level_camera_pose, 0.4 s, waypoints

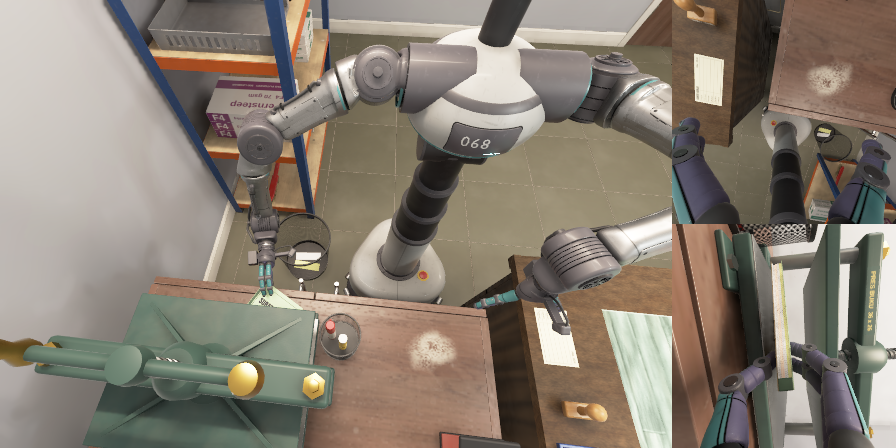R -159 673 181, 13 7 -99, 1 -100 -6, 4, tips 0 -8 95, 8 7 96, -8 7 96. L 298 538 118, 1 99 -12, -100 1 -1, 83, tips 0 66 85, 8 -65 86, -8 -65 87. Camera 700, -1 89 46, 100 1 0
R460668295513507401501400494004t500500500i500500500m500500500 L575634279501599488400501499083t500500500i500500500m500500500

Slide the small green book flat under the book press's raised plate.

R456672290512520403503402480000t500500499i500501500m500501500 Lm500499500
